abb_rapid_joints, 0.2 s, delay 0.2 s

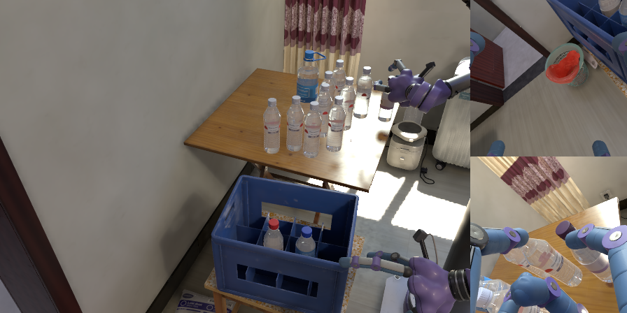R joints -55 4 135 -23 -128 -33, 84 -515 904, -22 -94 -27, 2 28 -96, 2, tips 0 -47 179, 42 0 178, 0 -26 113, -43 0 178. L joints -2 20 99 75 -60 61, 638 238 836, 66 -52 -54, -60 -80 3, 195, tips 0 110 179, 110 0 179, 0 -110 179, -110 0 179. Camera 1063 704 1674, -21 -77 -60, -95 30 -5
T_ROB_R: MoveAbsJ [-54.5,3.6,135.2,-23.2,-128.4,-33.0], vmax, fine, tool0;
T_ROB_R: g_MoveTo 2.1;
T_ROB_R: Set_thumb [0.0,-47.3,179.0];
T_ROB_R: Set_index [42.0,0.1,178.5];
T_ROB_R: Set_middle [0.0,-25.6,113.3];
T_ROB_R: Set_ring [-42.7,-0.3,178.4];
T_ROB_L: MoveAbsJ [-1.7,20.1,98.7,74.7,-60.1,60.8], vmax, fine, tool0;
T_ROB_L: g_MoveTo 195.4;
T_ROB_L: Set_thumb [0.0,109.8,178.8];
T_ROB_L: Set_index [109.9,0.0,178.8];
T_ROB_L: Set_middle [0.0,-109.9,178.8];
T_ROB_L: Set_ring [-109.9,0.0,178.8];

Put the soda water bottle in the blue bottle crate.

T_ROB_R: MoveAbsJ [-59.1,7.3,132.7,-21.5,-127.2,-24.2], vmax, fine, tool0;
T_ROB_R: g_MoveTo 1.6;
T_ROB_R: Set_thumb [0.0,-47.2,178.9];
T_ROB_R: Set_index [41.9,0.1,178.6];
T_ROB_R: Set_middle [0.0,-25.5,114.1];
T_ROB_R: Set_ring [-42.6,-0.3,178.5];
T_ROB_L: MoveAbsJ [-1.7,20.1,98.7,74.6,-60.1,60.9], vmax, fine, tool0;
